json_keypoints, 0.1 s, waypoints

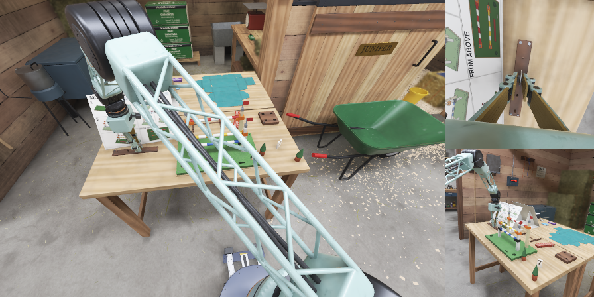R 692 715 34, 0 1 -100, -99 -17 0, 13. Base. Camera 58 213 754, 66 2 -75, 4 -100 0
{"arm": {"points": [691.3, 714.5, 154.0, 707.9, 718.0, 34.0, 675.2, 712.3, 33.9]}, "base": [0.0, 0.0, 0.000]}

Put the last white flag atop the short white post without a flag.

{"arm": {"points": [691.6, 714.9, 153.8, 703.9, 717.2, 33.8, 679.1, 713.0, 33.8]}, "base": [0.4, 0.1, 0.000]}
